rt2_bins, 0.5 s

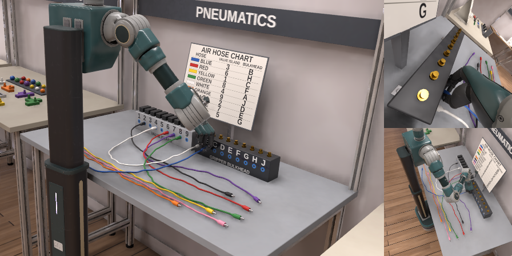R 370 -309 52, 5 4 -100, -21 -98 -5, 8, tips 14 31 124, 24 54 126, 5 54 125, -10 43 56, -22 42 51. Base. Camera -1106 -1118 714, 81 48 -32, 53 -85 6

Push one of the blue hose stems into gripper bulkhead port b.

0 135 127 128 127 121 123 255 128 129 127 128 128 128 128 127 127 128 128 128 128 128 128 128 128 128
